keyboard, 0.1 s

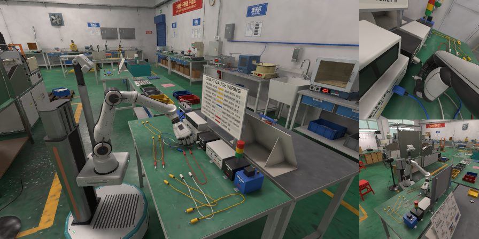R 75 737 1141, 27 96 12, 41 0 -91, 0, tips 24 52 154, 26 80 156, 9 61 96, -13 57 85, -30 57 77. Base. Camera 1554, 0 42 91, 100 0 0

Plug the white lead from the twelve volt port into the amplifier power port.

-
